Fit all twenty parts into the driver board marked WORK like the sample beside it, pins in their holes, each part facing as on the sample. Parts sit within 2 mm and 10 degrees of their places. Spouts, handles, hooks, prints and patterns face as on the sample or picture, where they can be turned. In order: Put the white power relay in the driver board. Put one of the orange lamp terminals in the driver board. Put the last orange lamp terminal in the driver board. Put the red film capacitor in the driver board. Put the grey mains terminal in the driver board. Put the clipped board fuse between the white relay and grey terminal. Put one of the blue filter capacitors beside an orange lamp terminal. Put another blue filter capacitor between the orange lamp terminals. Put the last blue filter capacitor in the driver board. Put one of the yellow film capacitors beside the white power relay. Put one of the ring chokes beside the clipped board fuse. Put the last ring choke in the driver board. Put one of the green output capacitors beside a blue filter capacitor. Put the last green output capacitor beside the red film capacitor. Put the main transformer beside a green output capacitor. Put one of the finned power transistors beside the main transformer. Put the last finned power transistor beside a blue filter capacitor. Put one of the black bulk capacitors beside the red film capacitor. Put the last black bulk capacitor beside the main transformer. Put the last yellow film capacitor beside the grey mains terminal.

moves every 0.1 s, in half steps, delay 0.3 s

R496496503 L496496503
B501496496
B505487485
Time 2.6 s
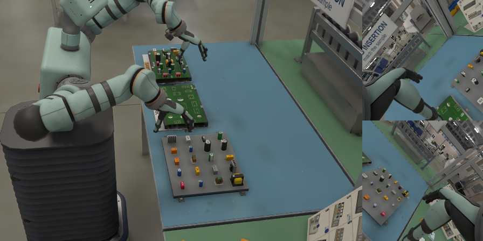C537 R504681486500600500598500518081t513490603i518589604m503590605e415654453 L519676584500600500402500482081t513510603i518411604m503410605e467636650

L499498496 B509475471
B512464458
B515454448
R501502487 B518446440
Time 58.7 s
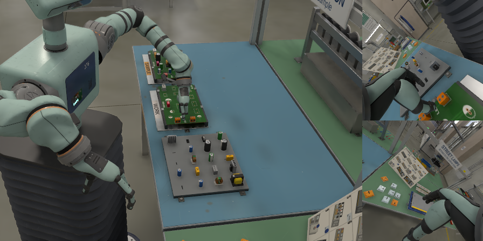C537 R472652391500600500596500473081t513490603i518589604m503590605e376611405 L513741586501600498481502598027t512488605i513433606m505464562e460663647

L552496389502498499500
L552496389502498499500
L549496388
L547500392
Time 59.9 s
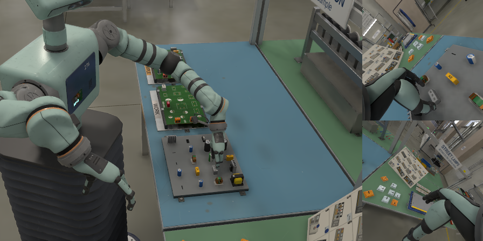C537 R472653391500600500596500473081t513490603i518589604m503590605e376611405 L544746520500600501481499598027t512488605i513433606m505464562e499691602

hold
hold
L500506503500502500500
L500514503500504500500
L500516503500504500500
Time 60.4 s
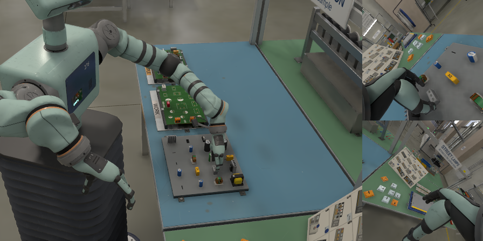C537 R472652391500600500596500473081t513490603i518589604m503590605e376611405 L544748520500600500481500598027t512488605i513433606m505464562e498692601

L498516501
L498512501
L498508501t501495500i500503500
Lt501493500i500505500
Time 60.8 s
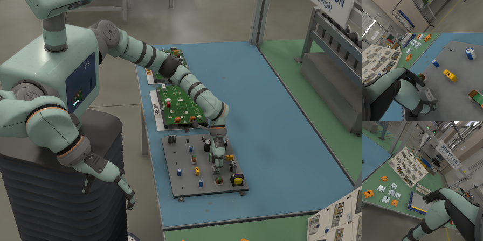C537 R472653391500600500596500473081t513490603i518589604m503590605e376611405 L544750520500600500483500598027t512488605i513433606m505464562e498693600

Lt500493500i500505500
Lt500494500i500506500
Lt500495500i500506500
Lt500500499i500506500
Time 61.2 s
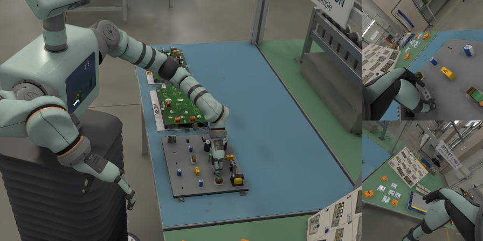C537 R472653391500600500596500473081t513490603i518589604m503590605e376611405 L544753520500600500483500599022t513485605i513435606m505464562e498695599

Lt500495499i500504499m500500499
Lt501492498i501506498m500500498
L498496501m500500497
L498482501t501491499i501507499
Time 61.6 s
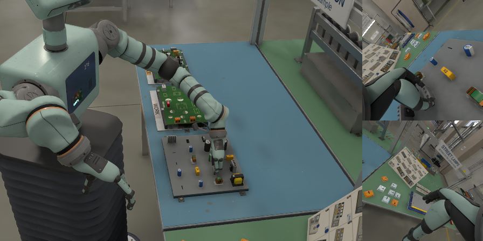C537 R472652391500600500596500473081t513490603i518589604m503590605e376611405 L544753520500600500483500599017t513481605i513440606m505464562e498695599

L498464504t500492499m500500497
L496444515m500500497
L494434535500496500500
L486444568498488501500
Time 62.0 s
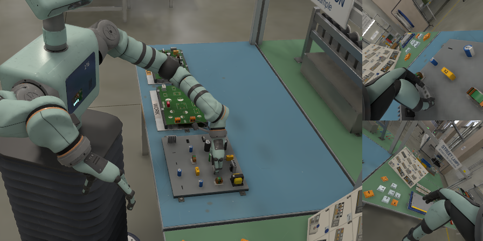C537 R472653391500600500596500473081t513490603i518589604m503590605e376611405 L544752520500600500483500599016t513480605i513440605m505464560e498694599

L480464600498478501500m500500498
L478482617500466500500
L477492622500460500500
L477496622501458502500
